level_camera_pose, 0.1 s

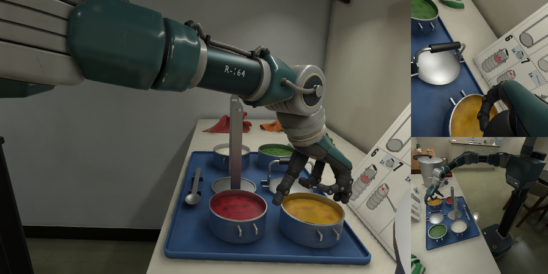R 189 256 435, -12 99 -5, 89 13 43, 85, tips 16 -25 118, 19 31 85, 4 118 123, -13 116 119, -18 33 81. Camera 325, 0 30 95, 100 1 0
R547564359488599495589513543085t500500500i500500500m500500500r500500500l500500500

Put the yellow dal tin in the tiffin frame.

R547570359488599495589513543084t500500499l501500501
